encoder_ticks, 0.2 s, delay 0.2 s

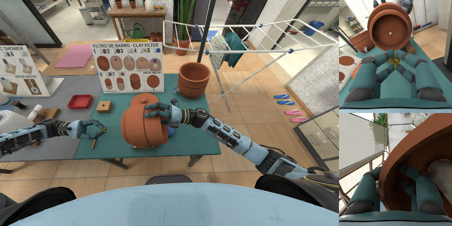R joints 18 34 -48 109 -38 39 -100, 373 70 221, 1 97 24, 0 24 -97, 0, tips 19 -8 131, 19 9 129, -19 8 129, -19 -9 131. L joints 64 76 -108 77 -2 84 112, 370 304 100, -1 -99 -13, -92 6 -40, 0, tips 18 6 129, 19 -7 130, -19 -6 131, -19 7 131. Torso joints 682. Base. Camera 125 -1 589, 55 -3 -83, -5 -100 0
2252,2432,1496,3291,1616,2497,908,0,19,-8,131,19,9,129,-19,8,129,-19,-9,131,2774,2912,815,2926,2029,3009,3328,0,18,6,129,19,-7,130,-19,-6,131,-19,7,131,682,0,0,2048

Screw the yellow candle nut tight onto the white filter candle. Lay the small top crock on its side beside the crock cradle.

2247,2427,1500,3292,1622,2499,902,0,18,19,114,19,-28,103,-19,-28,103,-19,29,101,2754,2861,787,2859,2119,3087,3483,0,18,-17,115,19,30,100,-19,33,99,-19,-32,100,683,0,0,2048
